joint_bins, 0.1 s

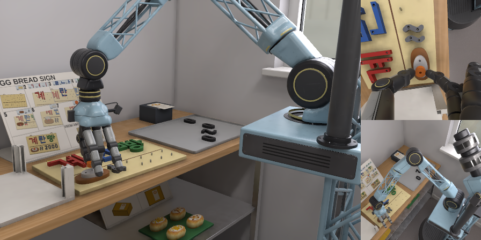R joints -2 46 46 108 -45 47 -89, 572 379 78, 0 0 -100, -95 31 0, 24, tips 0 -26 176, 30 115 165, 0 21 178, -30 111 167. Torso joints 532. Camera -266 1140 490, 55 -80 -25, -82 -58 3

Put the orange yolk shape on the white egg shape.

128 128 127 129 128 127 129 15 128 128 128 128 128 128 128 128 128 128 128 128 128
